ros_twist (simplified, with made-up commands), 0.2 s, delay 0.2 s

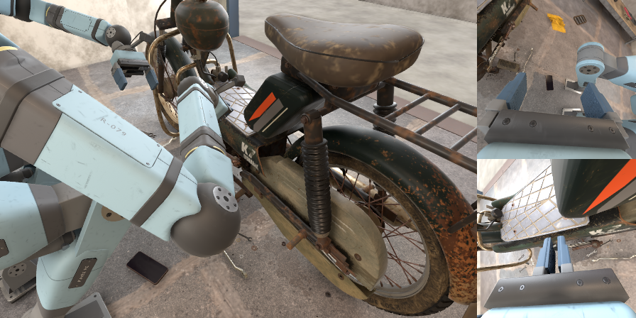R 592 -200 543, 74 16 -66, -16 -91 -39, 9. L 452 36 600, -19 -80 -58, -94 -1 33, 94. Camera 81 -775 986, 54 55 -64, 71 -71 -1

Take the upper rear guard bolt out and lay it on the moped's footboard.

right_twist: {linear: {x: 0.155, y: 0.168, z: -0.015}, angular: {x: -0.56, y: 0.09, z: 0.42}}
right_gripper: {position: 0.007}
left_twist: {linear: {x: 0.000, y: 0.000, z: 0.000}, angular: {x: 0.00, y: 0.00, z: 0.00}}
left_gripper: {position: 0.094}
